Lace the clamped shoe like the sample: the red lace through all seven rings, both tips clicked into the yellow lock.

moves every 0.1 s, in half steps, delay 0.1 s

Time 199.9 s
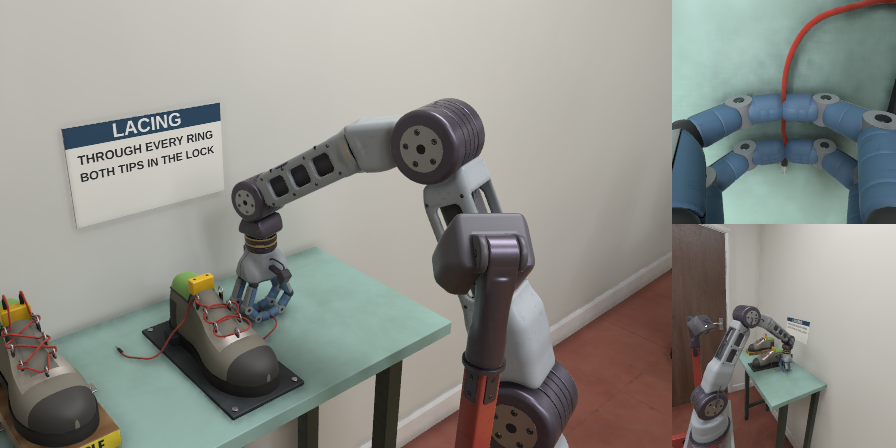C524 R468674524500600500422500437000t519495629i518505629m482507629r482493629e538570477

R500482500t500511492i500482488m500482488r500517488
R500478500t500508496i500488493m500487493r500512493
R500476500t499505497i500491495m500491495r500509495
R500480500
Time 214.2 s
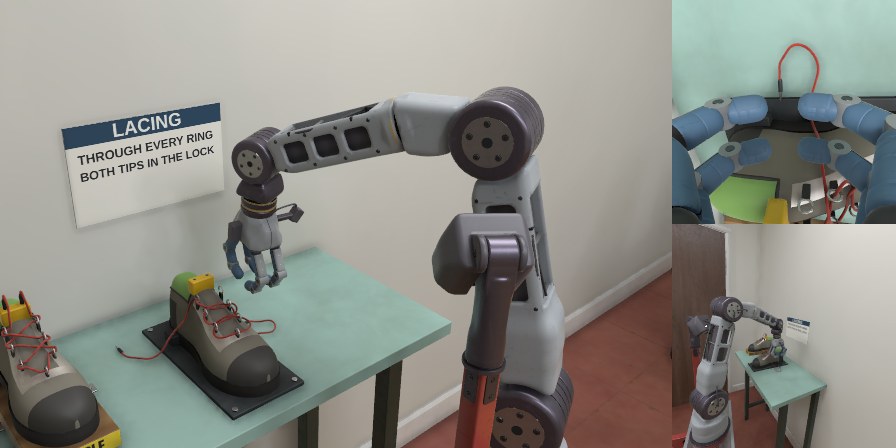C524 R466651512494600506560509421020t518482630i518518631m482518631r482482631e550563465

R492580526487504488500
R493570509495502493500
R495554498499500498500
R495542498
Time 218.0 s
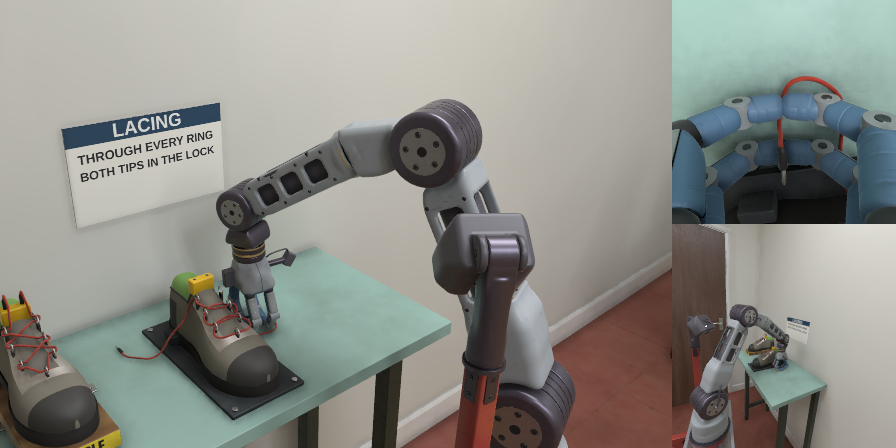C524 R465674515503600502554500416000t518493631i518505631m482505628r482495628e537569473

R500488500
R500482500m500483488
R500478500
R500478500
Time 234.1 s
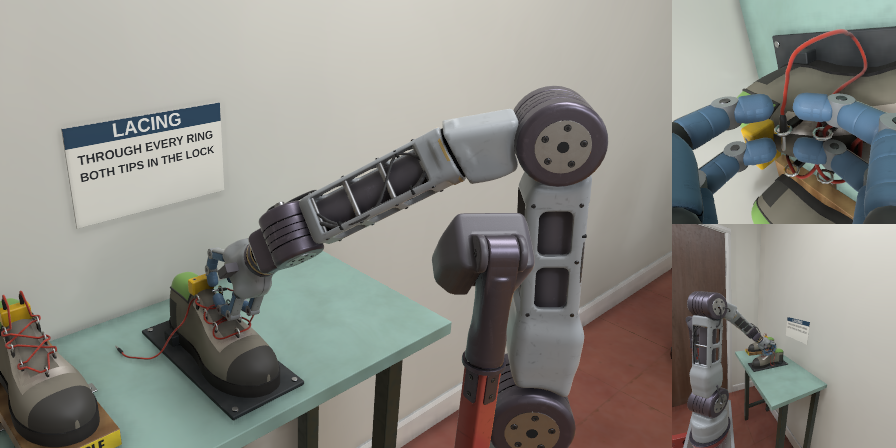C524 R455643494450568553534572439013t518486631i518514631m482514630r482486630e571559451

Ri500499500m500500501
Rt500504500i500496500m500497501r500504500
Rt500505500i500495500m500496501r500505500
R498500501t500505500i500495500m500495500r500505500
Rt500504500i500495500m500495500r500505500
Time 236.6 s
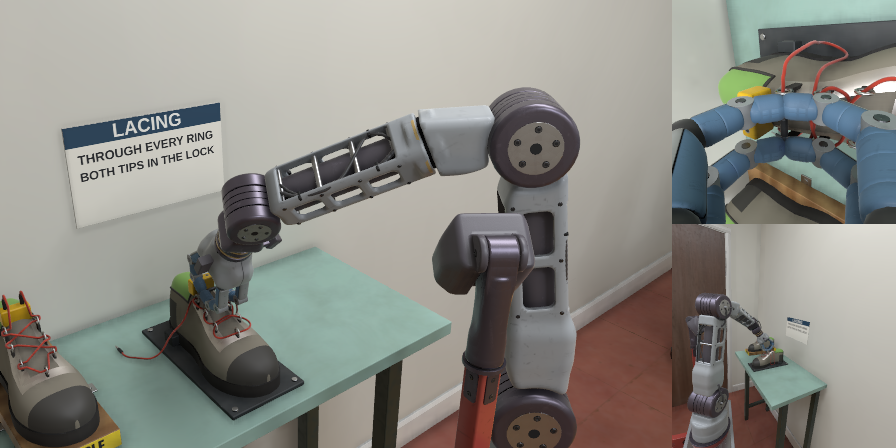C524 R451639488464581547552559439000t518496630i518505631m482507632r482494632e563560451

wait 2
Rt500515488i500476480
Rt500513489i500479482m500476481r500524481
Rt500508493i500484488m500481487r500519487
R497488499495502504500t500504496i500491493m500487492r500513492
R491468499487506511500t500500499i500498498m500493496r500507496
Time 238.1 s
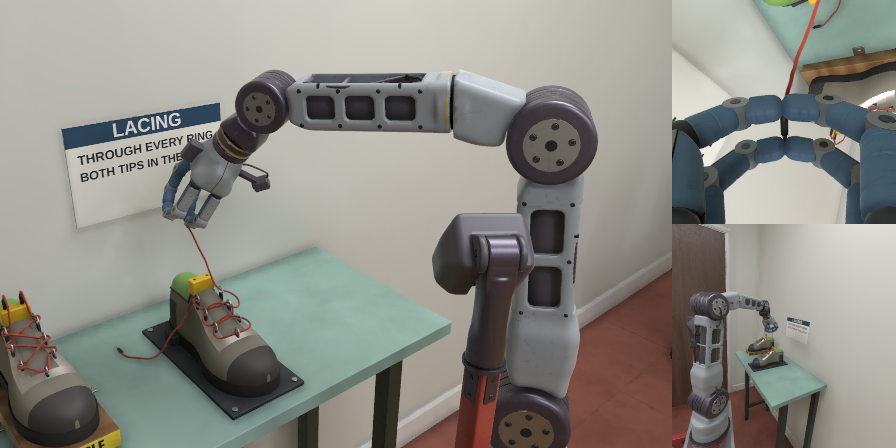C524 R438599488434574515510528405000t518493629i518506630m482507632r482493632e570559452

R475424502470514528500
R481446500479510520500
R494474508484510508500
R512502521488512496500
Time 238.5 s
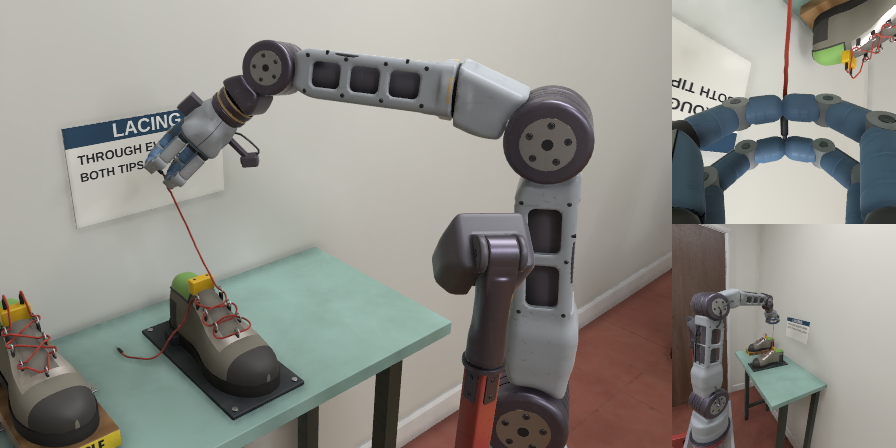C524 R434587488425566509499512401000t518493629i518506630m482507632r482493632e569559453

R527526541488518485500
R539540556485524476500
R548550570480532469500
R555556578477536464500
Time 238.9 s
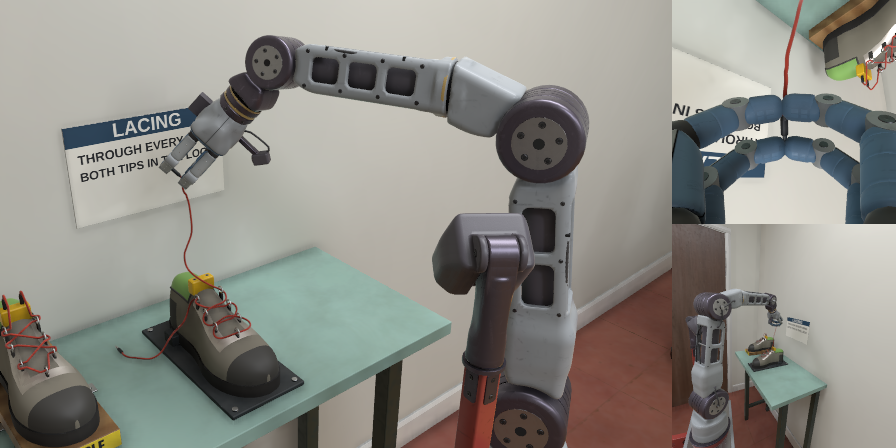C524 R442594499438577512484503401000t518493629i518506630m482507632r482493632e567560455

R559560583476538462500t500502499i500497499
R560564585477538459500
R559566583478538461500t500502500
R558572579478538461500
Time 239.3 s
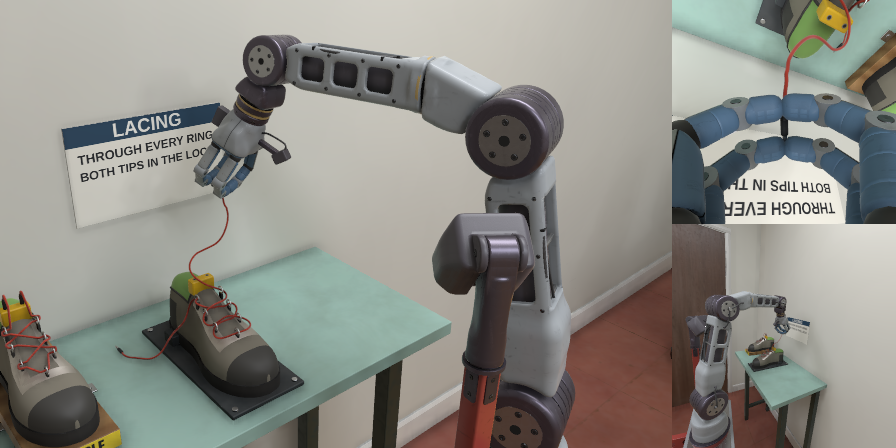C524 R454607516463592511458494409000t518493630i518506630m482507632r482493632e558561462

R553584566478536463500
R545598550480532467500
R535608528484528472500
R526616508486522477500
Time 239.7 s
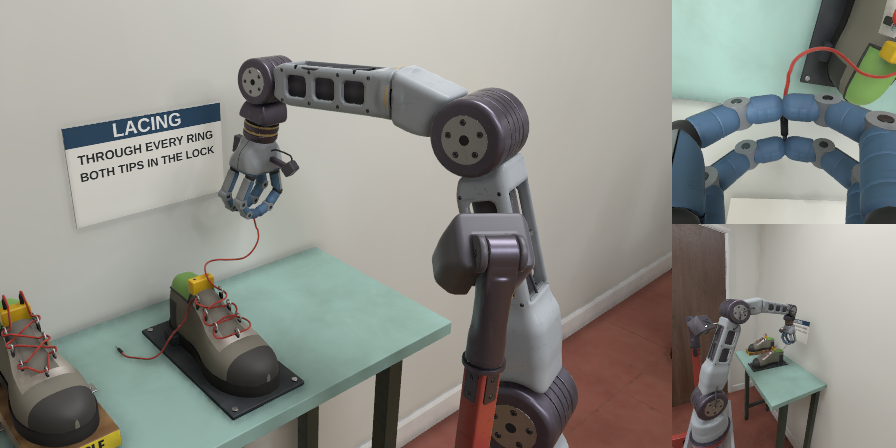C524 R465626526487599503437494423000t518493630i518506630m482507632r482493632e550564470

R518620490490518482500t500501499
R512622481490514484500
R505616479493512487500
R499614485494510489500
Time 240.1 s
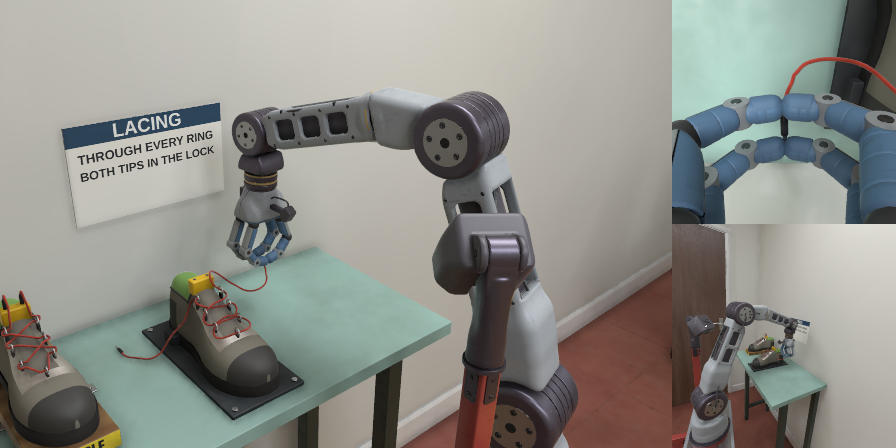C524 R468651523499600496428496431000t518493630i518506630m482507632r482493632e544567473

R489598500495508491500
R478578521
R468556535499502498500
R465544540500502500500
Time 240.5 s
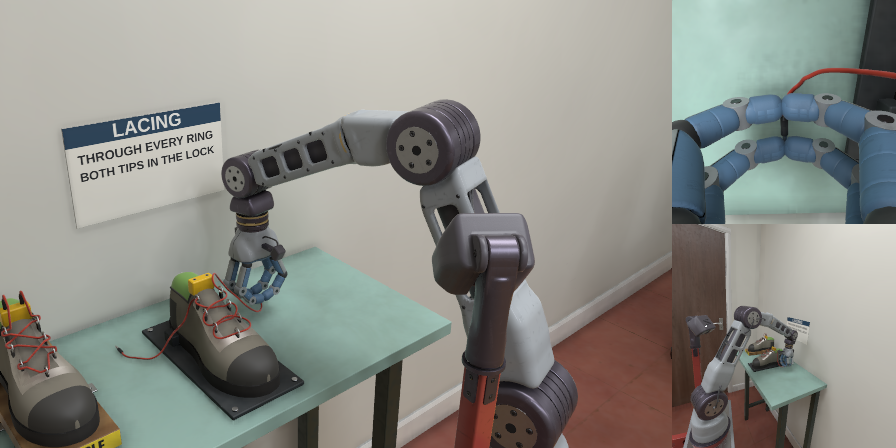C524 R464668526503600494425498433000t518493630i518506630m482507632r482493632e535572480

R468534535
R475524526
R484514516
hold
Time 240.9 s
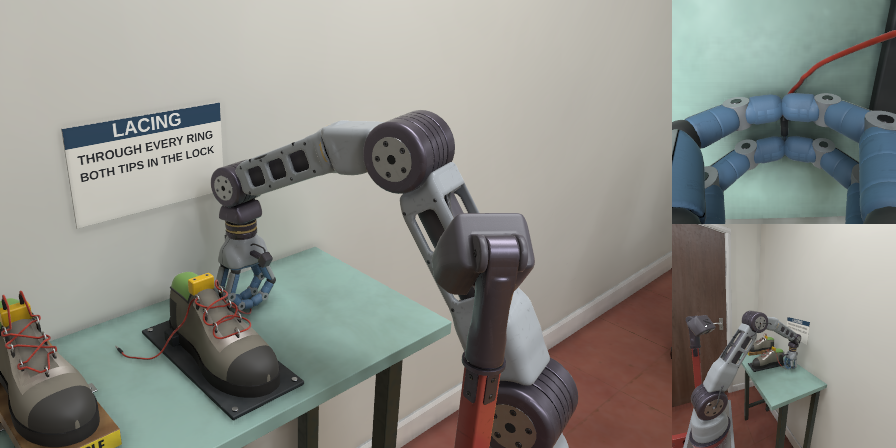C524 R459673532503600493425498434000t518493630i518506630m482507632r482493632e529577485

hold
Ri500498499
hold
hold
hold
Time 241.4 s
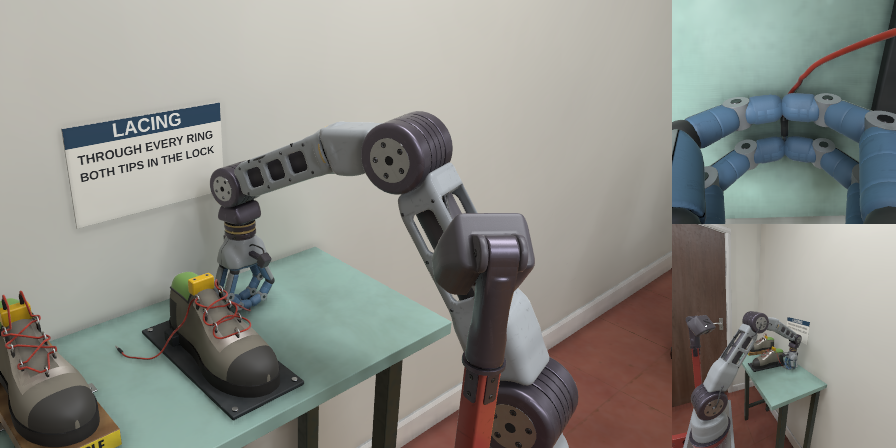C524 R458673532503600494425498434000t518493630i518506630m482507632r482493632e529577485

Rt500499500i500500499m500496497r500504497
Rt500493500i500507500m500503498r500497498
Rt500488502i500513501m500509499r500491499
Rt500488501i500514501m500511500r500489500
Rt500493500i500509500r500491500
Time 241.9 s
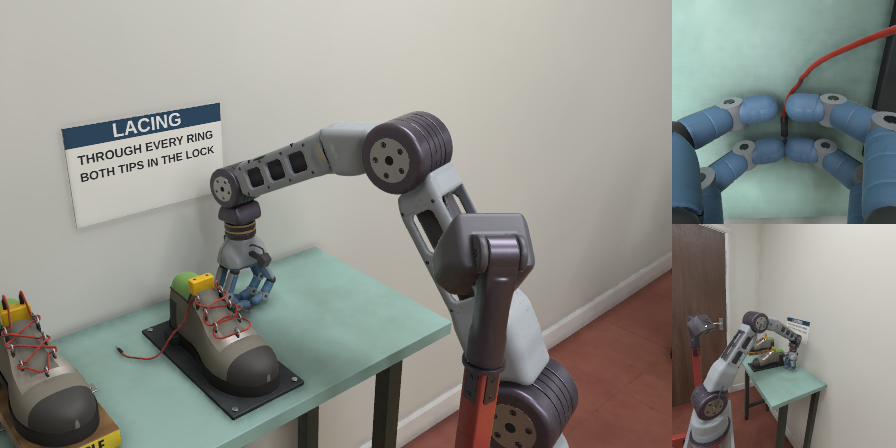C524 R459673532503600494425498434014t518484631i518514631m482512631r482489631e529577485

Rt500498499i500503500m500504500
Rt500501500
hold
Ri500499500
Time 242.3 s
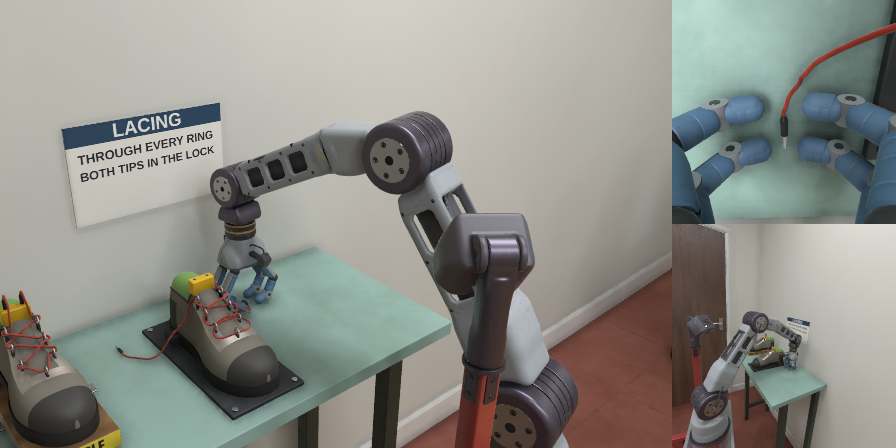C524 R459673532503600494425498434024t518480631i518520631m482518631r482482630e529577485

hold
R500494500t500501500
R500484500i500499500
R501466497501500504500
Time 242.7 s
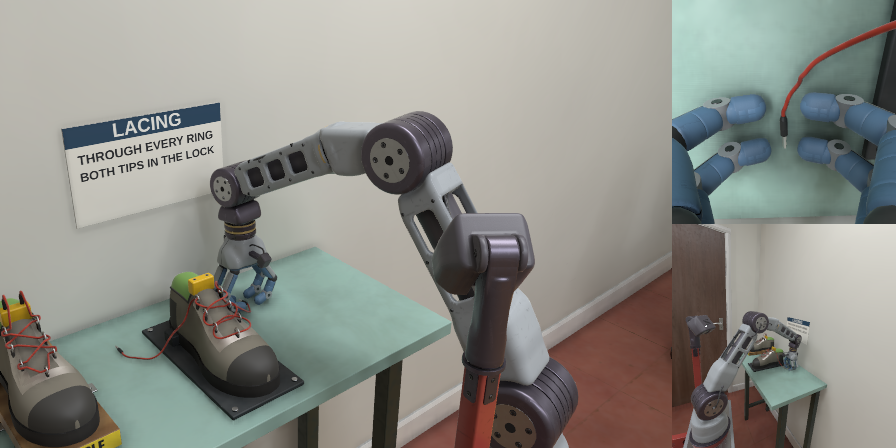C524 R459672532503600494425498434022t518481631i518519631m482518631r482482630e529577485

R505450496503500508500
R507428489505500515500
R508410480509502525500
R499398460512504534500
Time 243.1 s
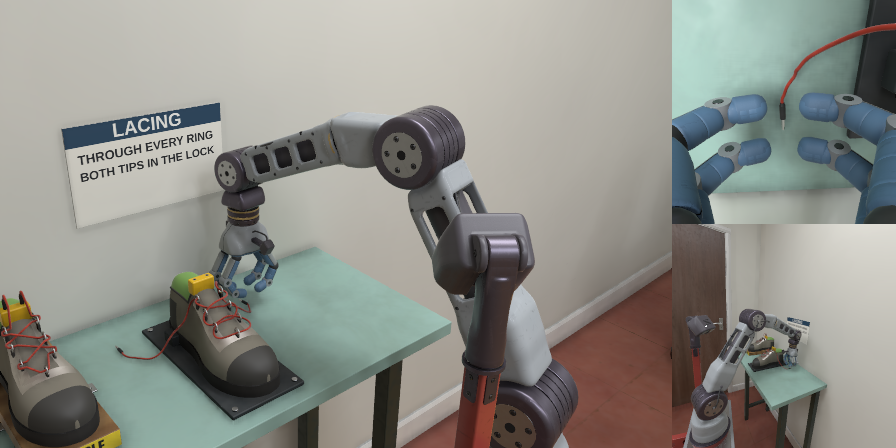C524 R459661531495600496425494434021t518482631i518518631m482518631r482482630e538570479

R484402438513508542500
R472412421514512546500
R467416414513514548500
R460424410512512547500
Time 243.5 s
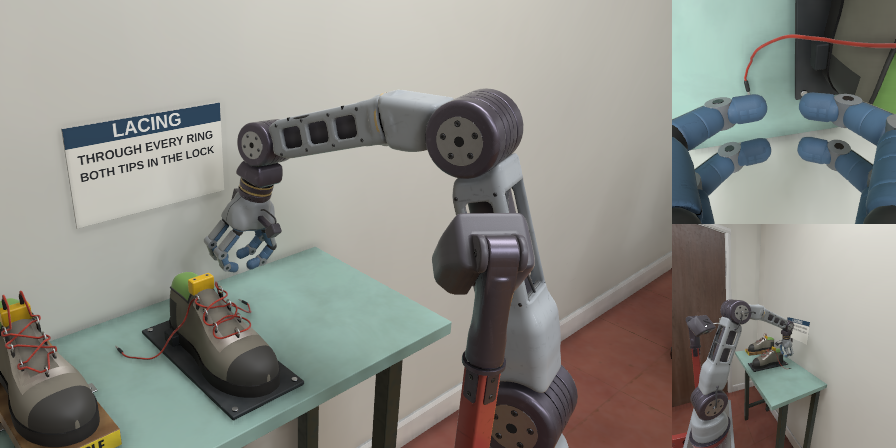C524 R455642518467594507425478438021t518482631i518518631m482518631r482482630e556562463

R453432408512510540500
R435456413508506523500
R418482419501502502500
R402520433495498479500
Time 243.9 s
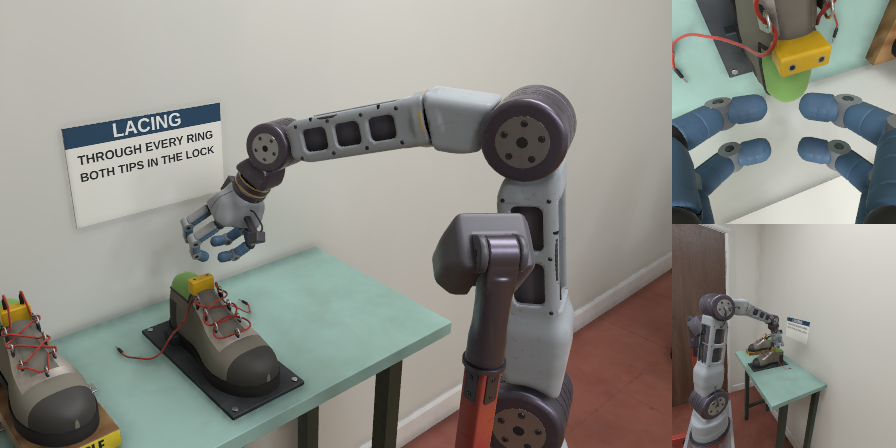C524 R443629500448584517427466440021t518482631i518518631m482518631r482482630e560560456

R399548449489492457500
R403570464486490448500
R410574474486490448500
R425576480488490453500
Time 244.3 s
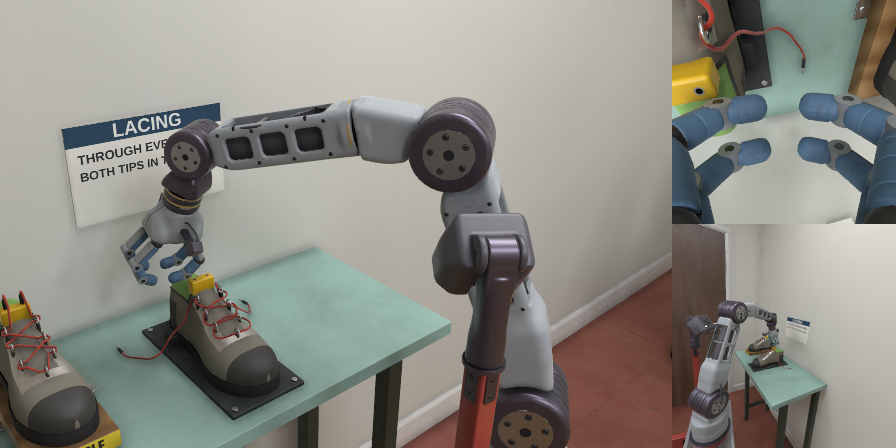C524 R424640490474596508423484439021t518482631i518518631m482518631r482482630e527572463

R440584485490492461500
R458584489493494473500
R476582493495496485500
R489570498497498492500
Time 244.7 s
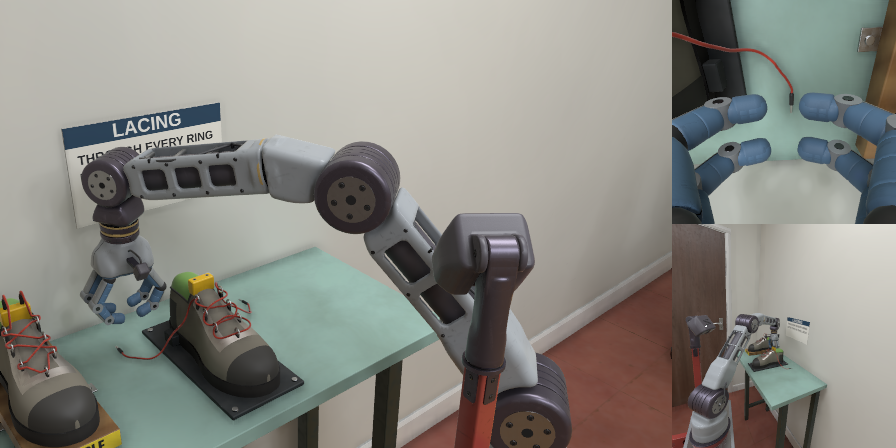C524 R414656487498600501424499435021t518482631i518518631m482518631r482482630e506587466

R496556499
R497536499
R502516499
hold
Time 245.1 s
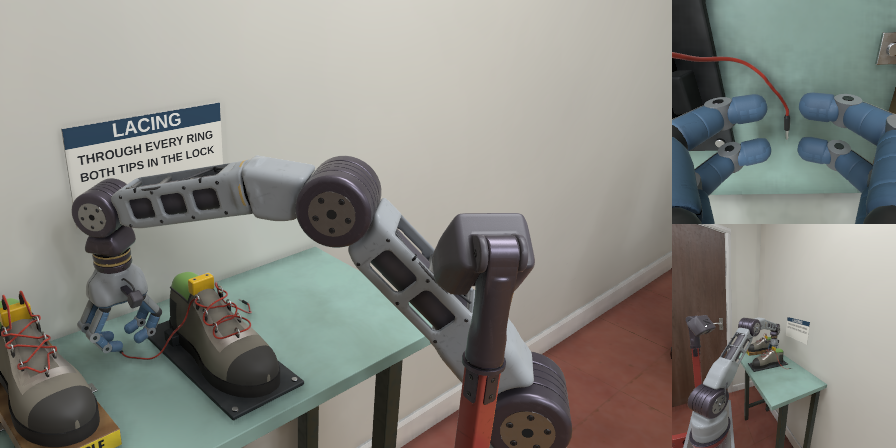C524 R413667487500600500424500435021t518482631i518518631m482518631r482482630e504590467

hold
hold
hold
hold
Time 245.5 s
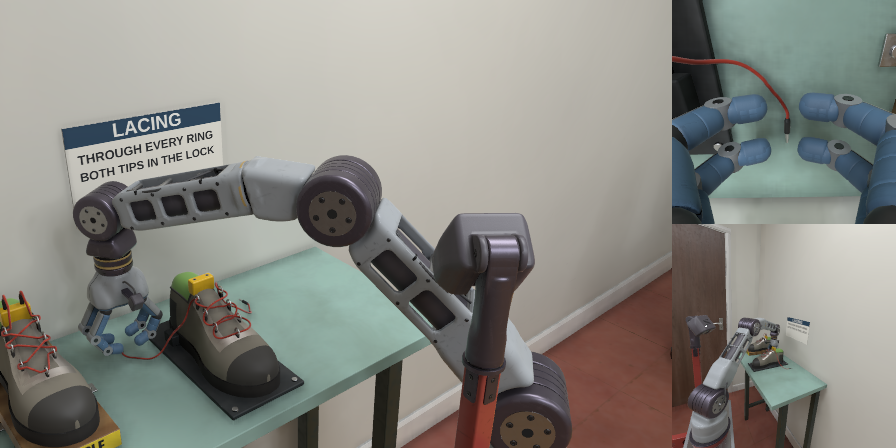C524 R413667487500600500424500435021t518482631i518518631m482518631r482482630e504589467

hold
hold
hold
R501514496497502499500
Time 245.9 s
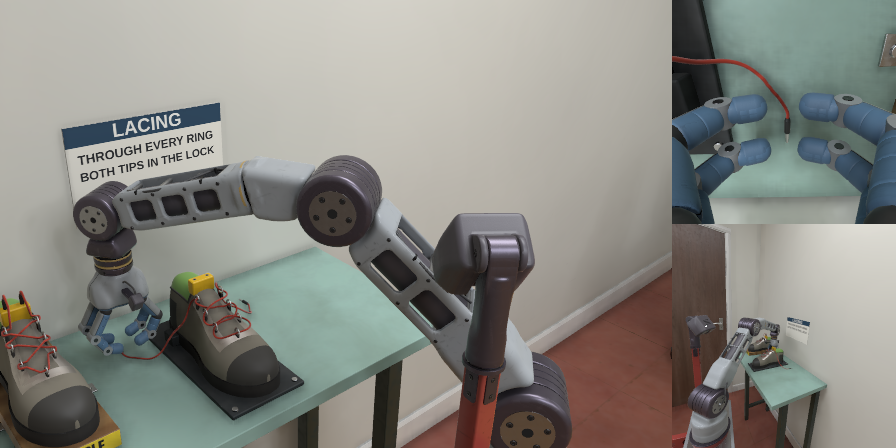C524 R413667487500600500424500435021t518482631i518518631m482518631r482482630e504589467

R501528491497502497500
R503534490497502497500
R504528492497502499500
R501522496
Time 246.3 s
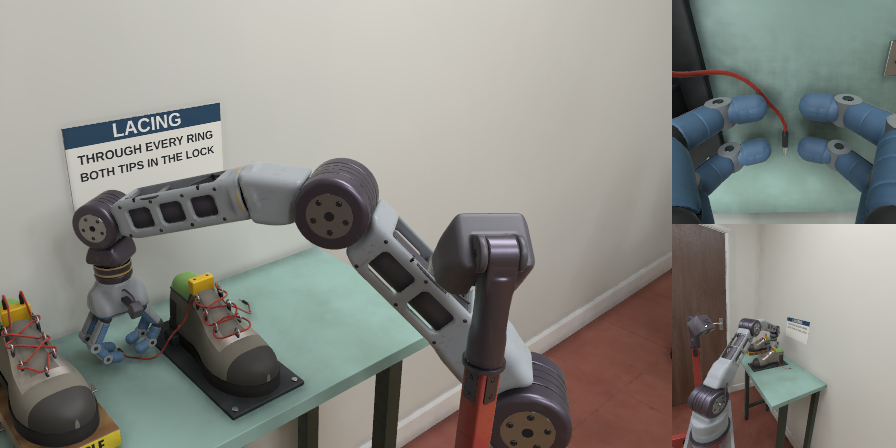C524 R413672485502600498424500436021t518482631i518518631m482518631r482482630e503591467

R499516498
hold
hold
R500504500
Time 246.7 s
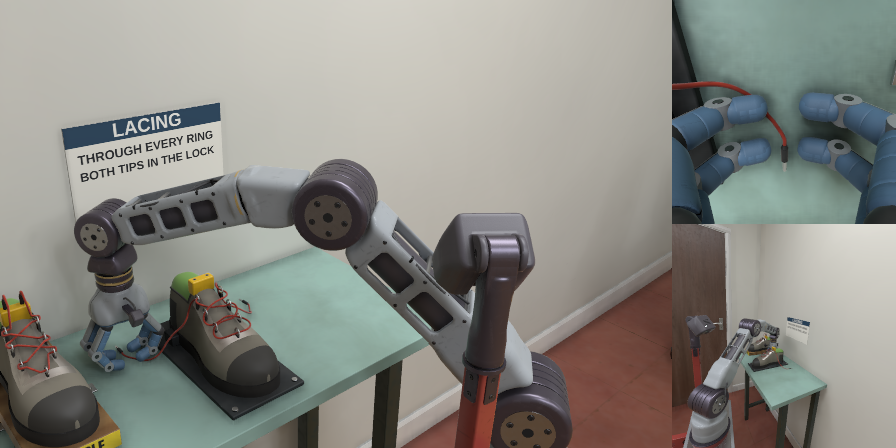C524 R413674485502600498423500436021t518482630i518518631m482518631r482482630e503591467

hold
Rt500501501i500498500m500498500r500502500
Rt500504501i500495500m500495500r500505500
Ri500495500m500495500
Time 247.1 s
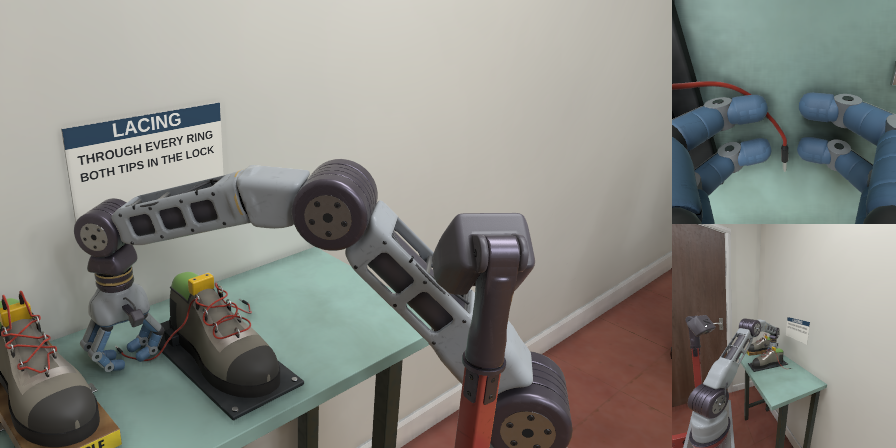C524 R413674485502600498423500436019t518482630i518517631m482517631r482483630e503591467

Rt500504500i500495500m500495500r500505500
Rt500503500i500495500m500495500r500505500
Ri500495500m500495500r500505500
Rt500503501i500495500m500495500r500505500
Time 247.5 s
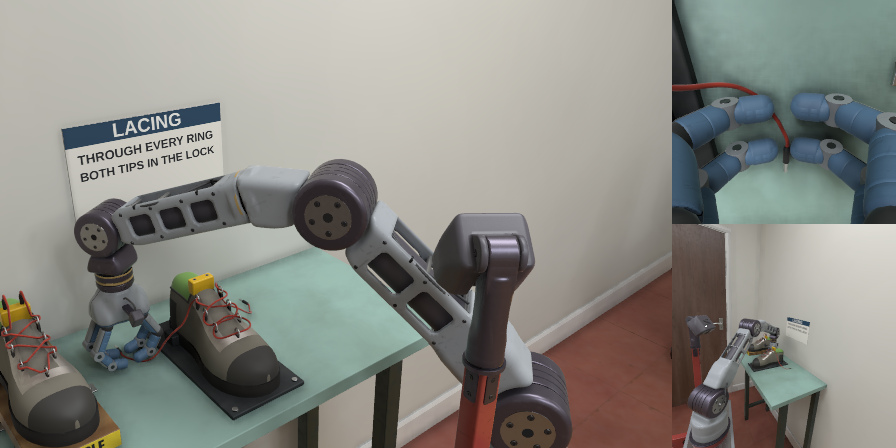C524 R413674485502600497423500436008t518487630i518511631m482511631r482489631e503591467

Rt500503501i500495500m500495500r500505500
Rt500504501i500495500m500499500r500501500
Rt500504501i500495500
Rt500504500i500495499m500500499r500500499
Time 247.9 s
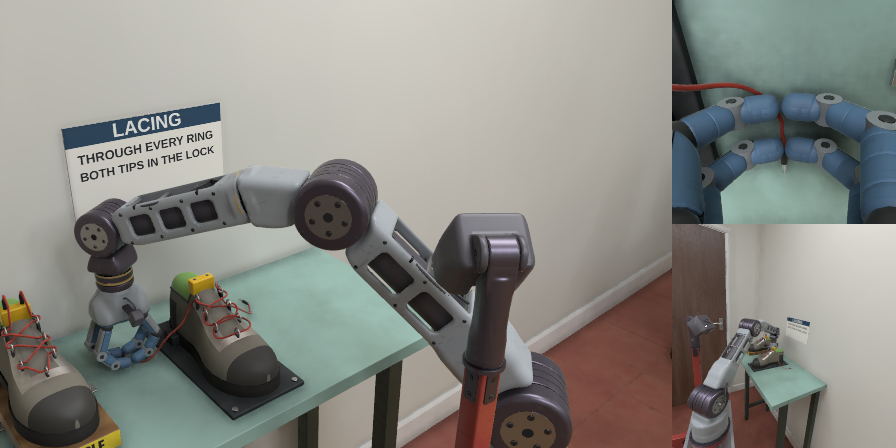C524 R413674485501600498423500436000t518491630i518506631m482508631r482491631e503591467

Rt500504500i500495499
Rt500504500
Rt500504500
Rt501500500i500497499
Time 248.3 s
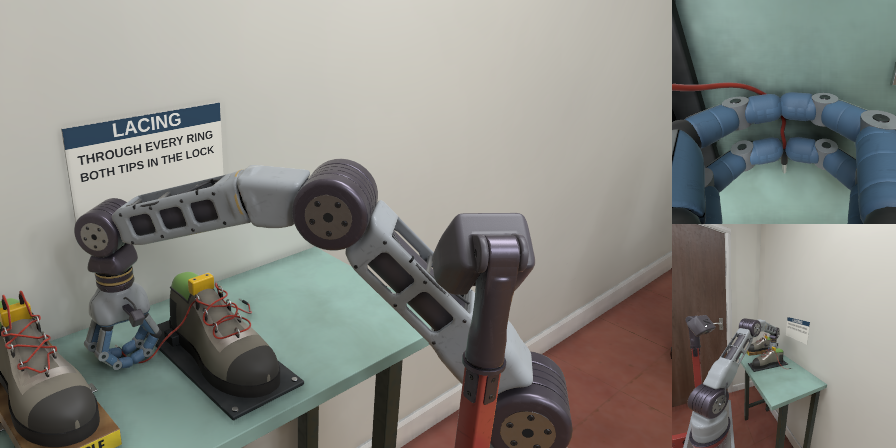C524 R414674485502600497423500436000t518493631i518505632m482509631r482491631e503591467

Rt500505496i500489493m500491495r500509495
Rt500510492i500481486m500483489r500517489
Rt500514490i500477481m500479485r500521485
Rt500512493i500481486m500483489r500517489
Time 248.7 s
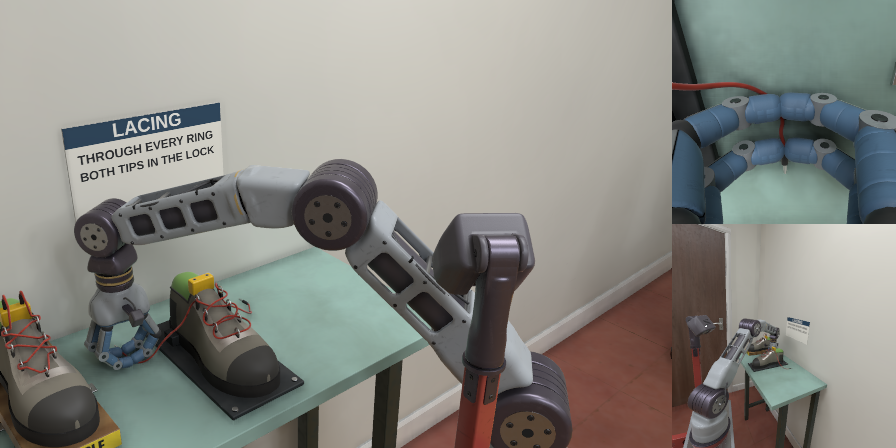C524 R413674485502600497423500436000t518493630i518503631m482507630r482493630e503591467

Rt500509495i500485490m500487492r500513492
Rt500506497i500489493m500491495r500509495
Rt500504498i500493496m500495497r500505497
Rt500503499i500494497m500496498r500504498
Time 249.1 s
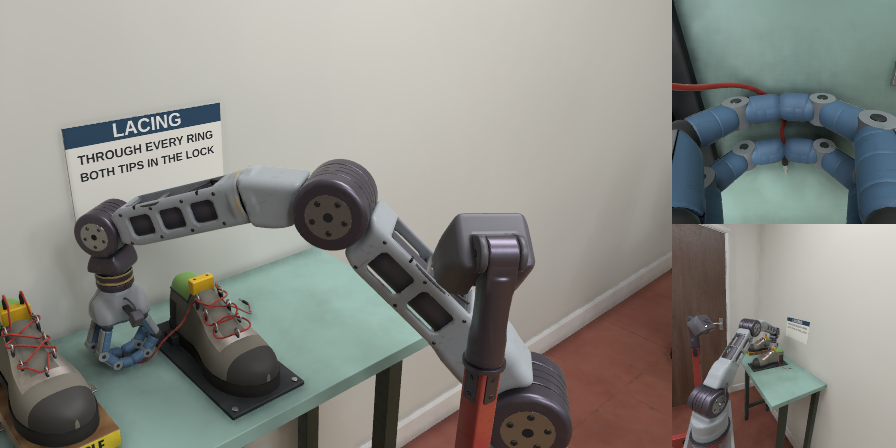C524 R413674485502600497423500436000t518493630i518503631m482507630r482493630e503591467

hold
Ri500493496
hold
R500498500
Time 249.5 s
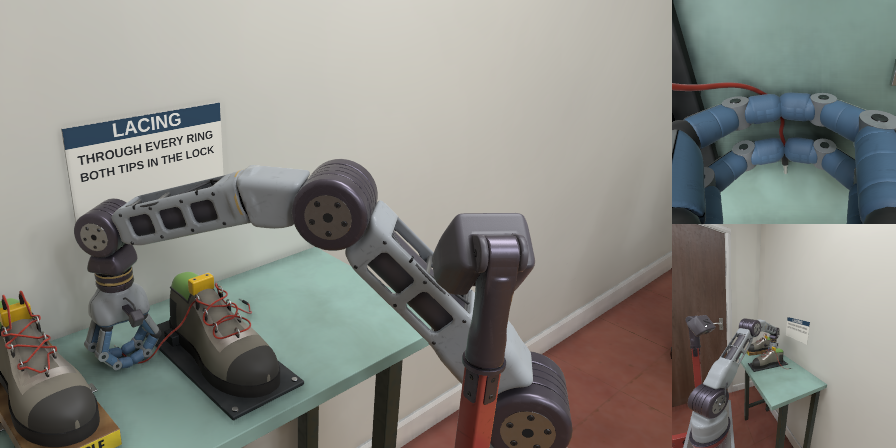C524 R413674485502600497423500436000t518492630i518504632m482507630r482492630e503591467

R500492500
R500484500m500495497
R500478500
R500476500
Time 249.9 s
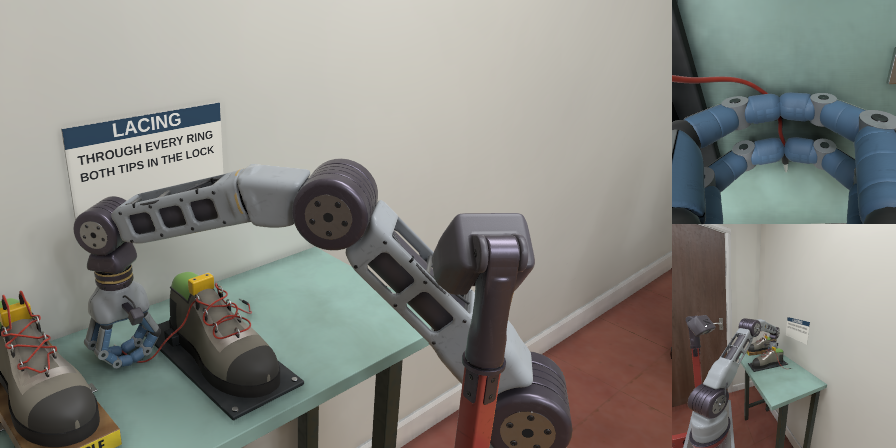C524 R413672485502600497423500436000t518492630i518504632m482507630r482492630e503590467

R500480500
R500488500
hold
hold
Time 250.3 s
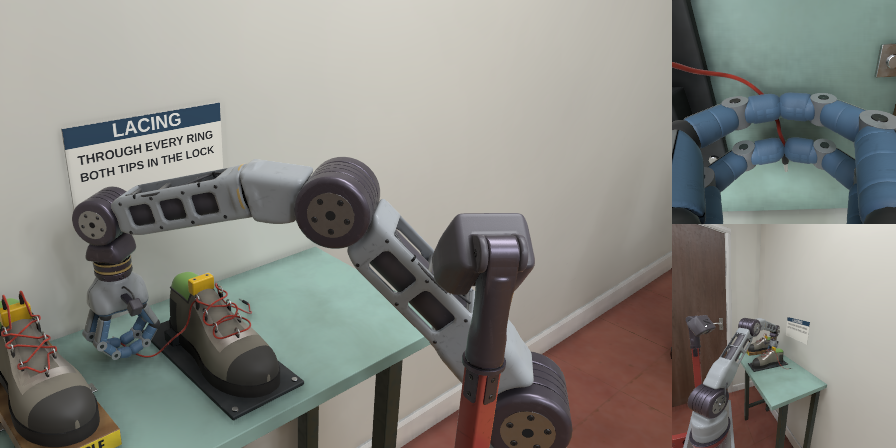C524 R413668485502600498423500436000t518492630i518504632m482507630r482492630e504590467

hold
R504478494497508503500
R508452487492518507500
R516424479486530514500
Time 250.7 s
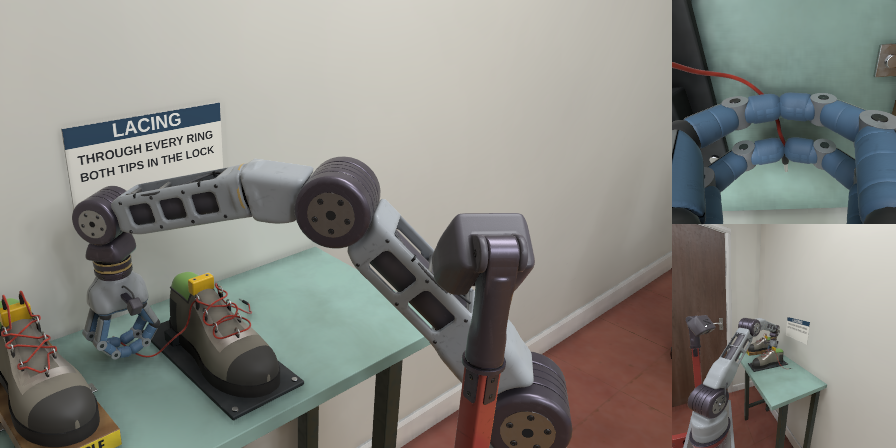C524 R414666484500600496421498439000t518492630i518504632m482507630r482492630e506587466

R519412476478540516500
R526404476470550517500
R526412478461556516500
R529420481457558515500
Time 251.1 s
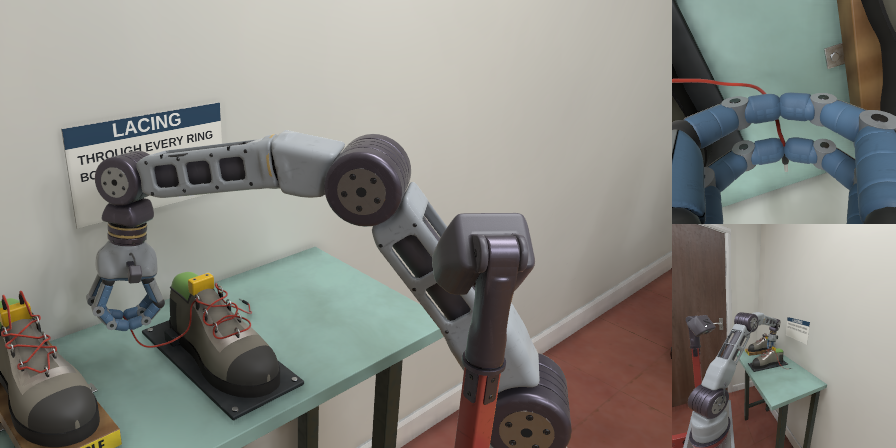C524 R418648479486597482408480467000t518492630i518504632m482507630r482492630e519577467

R528428484455556516500
R528432484454556514500
R529434486452556515500
R530436487452556515500
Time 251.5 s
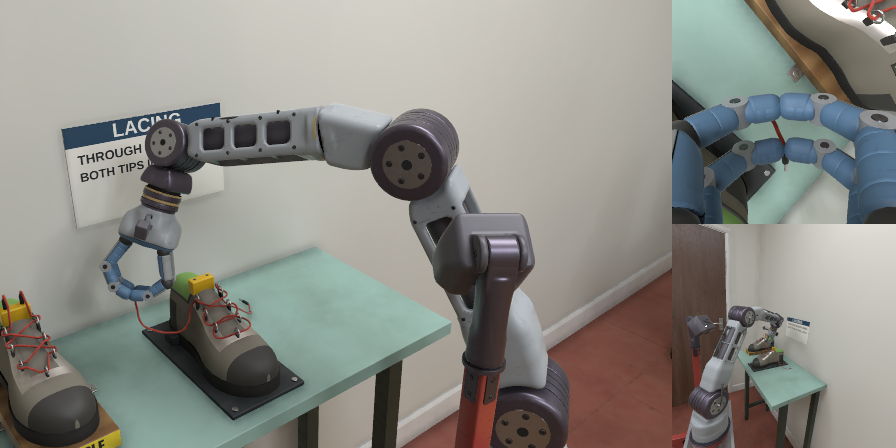C524 R423633474464585462407467514000t518492630i518504632m482507630r482492630e536568466

R531440491452554515500
R534446499448550516500
R538454512445546517500
R541466532441540519500
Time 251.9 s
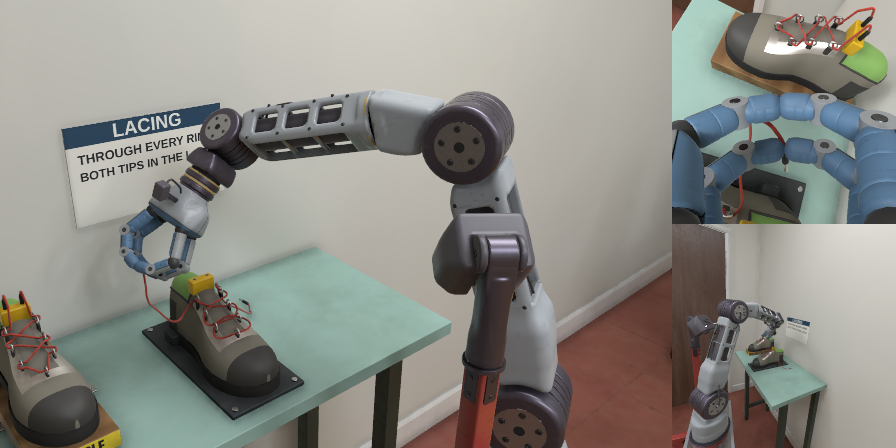C524 R429620473440565453424470557000t518492630i518504632m482507630r482492630e552563463

R545478548440532521500
R546492564439524526500
R546500571440520528500
R539518563449516524500
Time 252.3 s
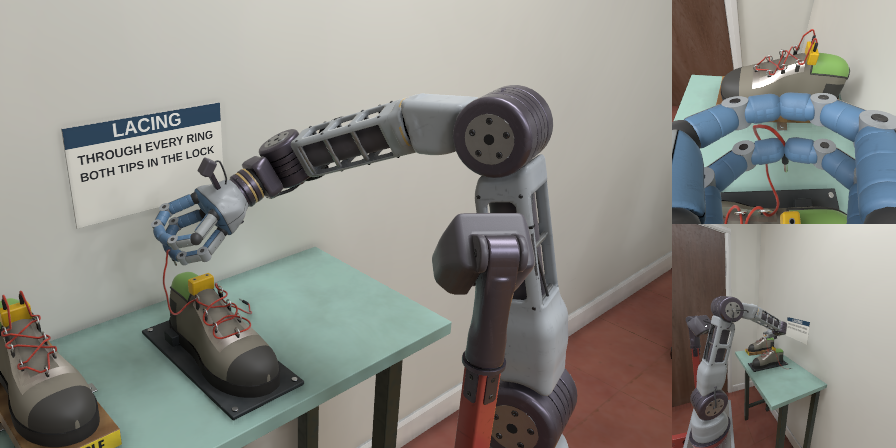C524 R437615484421532447442490581000t518492630i518504632m482507630r482492630e558562465

R529532545462510518500
R513540525478504510500
R505534509
R500520500
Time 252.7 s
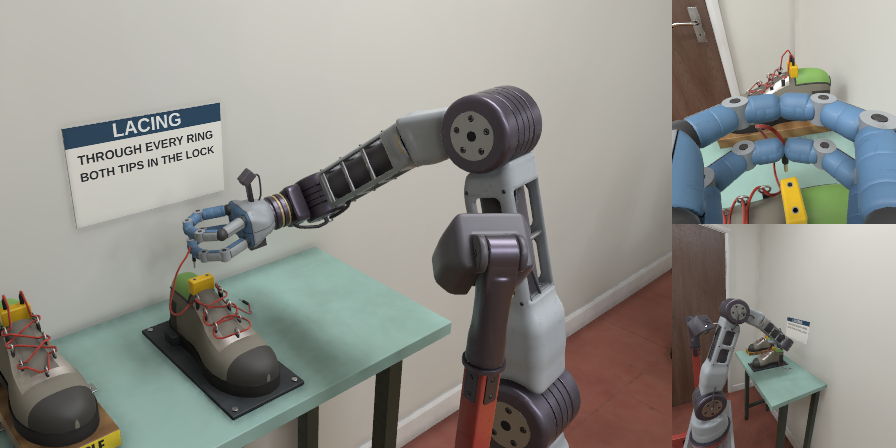C524 R442621492415511448448503585000t518492630i518504632m482507630r482492630e554564471

R499508498500500500500
hold
hold
R500502500
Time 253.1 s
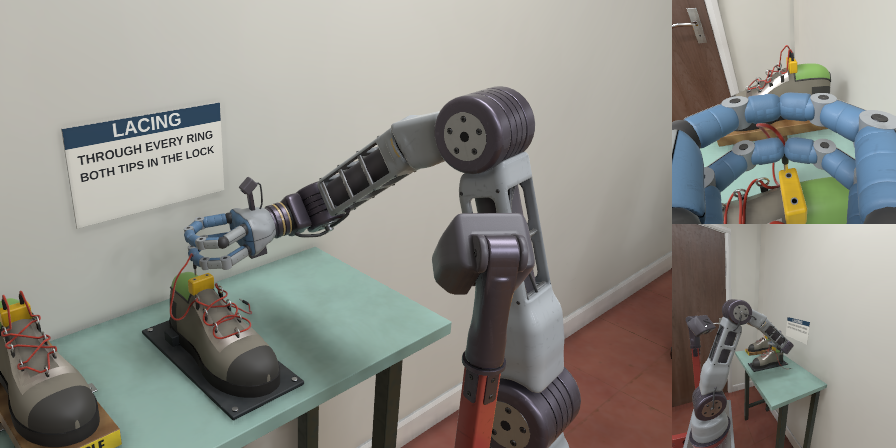C524 R442623492415510448448503585000t518492630i518504632m482507630r482492630e554564472

R498504501504500499500
R494506500505500496500
R496506499
R498508501
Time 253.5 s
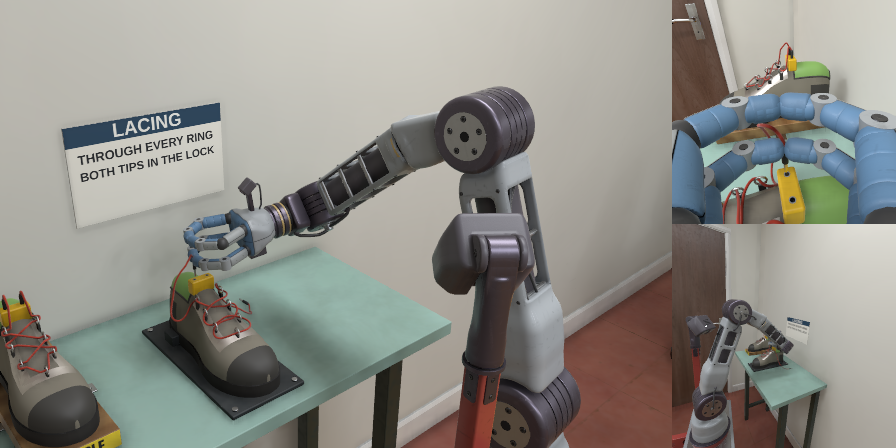C524 R442623492416513448448502585000t518492630i518504632m482507630r482492630e553564472

R500510500
R500508500
R500508500
R500508500
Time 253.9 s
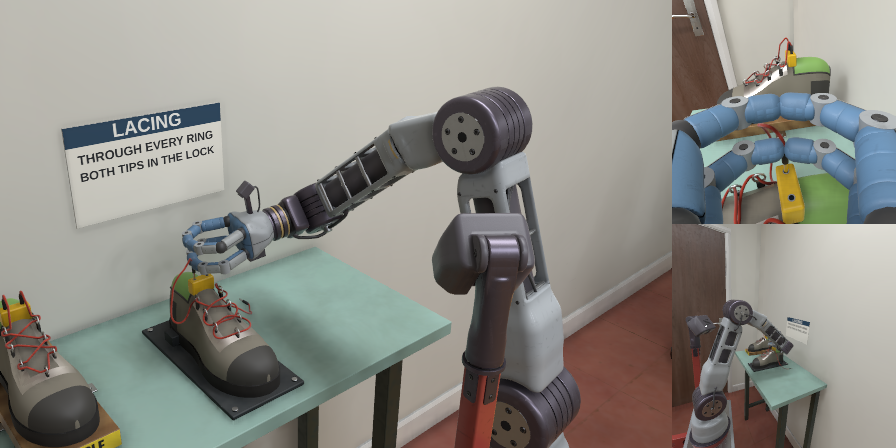C524 R442625492416513448448502585000t518492630i518504632m482507630r482492630e553564472

R500510500
R500512500
hold
hold
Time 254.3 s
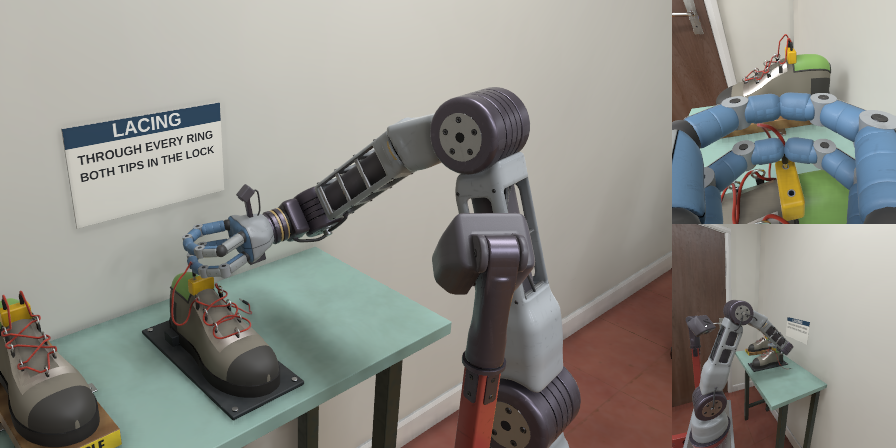C524 R442627492416513448448502585000t518492630i518504632m482507630r482492630e552564473

hold
Rt500503498i500495496m500496498r500504498
Rt500499499i500501498m500500499r500500499
Rt500495500i500508499m500505500r500495500
Rt500494500i500510499m500507500r500494500
Ri500508500r500494501
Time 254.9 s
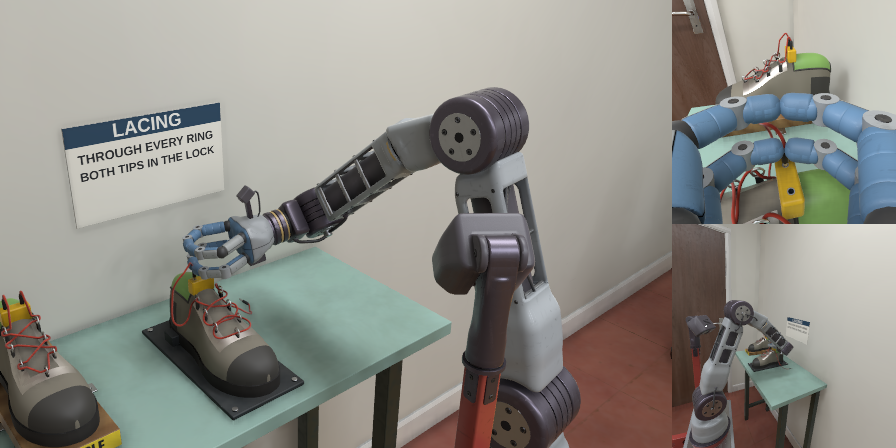C524 R442627492416513448448502585003t518489630i518508630m482510630r482490630e552564473

hold
Rr500499500
hold
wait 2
R500498500499498503500
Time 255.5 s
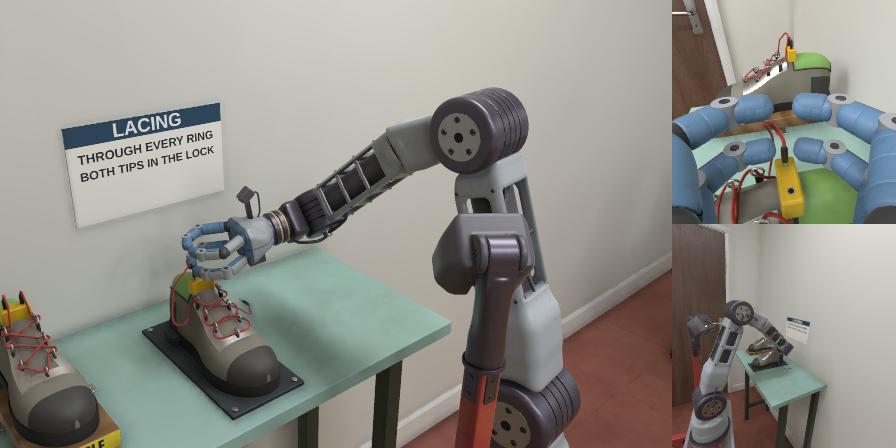C524 R442627492416513448448502585012t518486630i518514631m482514630r482486630e552564473

R503498501496500508500
R503496503496500512500
R504496501495500515500
R503496501494500513500
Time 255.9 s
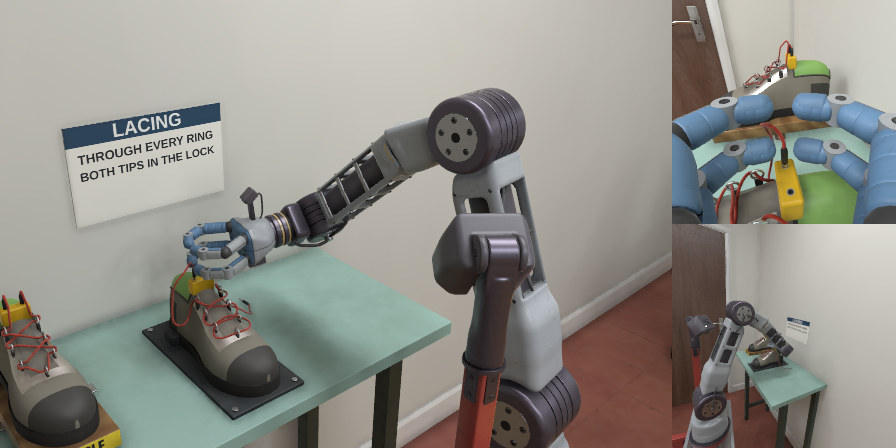C524 R442626492415506447447501585012t518486630i518514631m482514630r482486630e550565475

R503496501495500510500
hold
R502500499499500503500
hold
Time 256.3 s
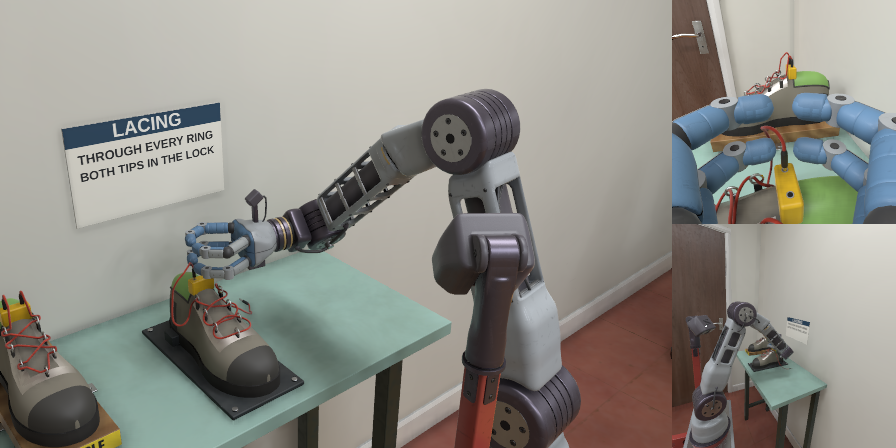C524 R442626492415500447447500585012t518486630i518514631m482514630r482486630e550566476

hold
hold
Rt500504500i500497500m500497500r500503500
Rt500505500i500495500m500495500r500505500
Rt500505500i500495500
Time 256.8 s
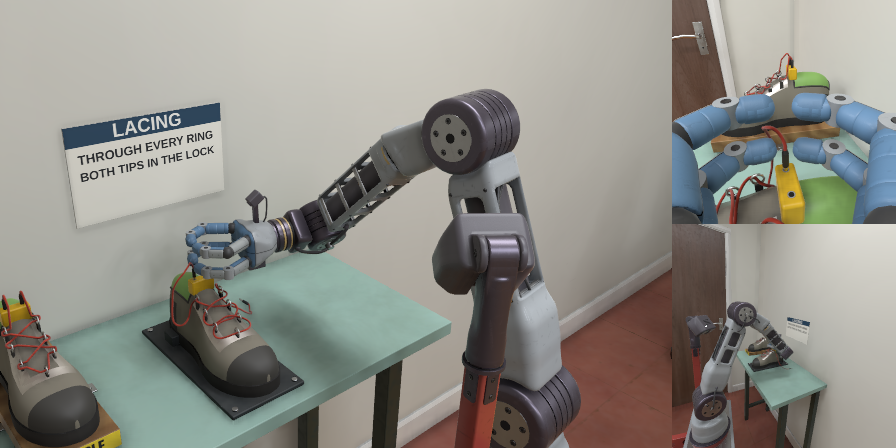C524 R443626492415500447447500585007t518489630i518512631m482512630r482488631e550566476

Rt500504500i500495500m500495500r500505500
Rt500503500i500495500m500495500r500505500
Rt500503500i500495500m500495500r500505500
Rt500504500m500496500r500504500
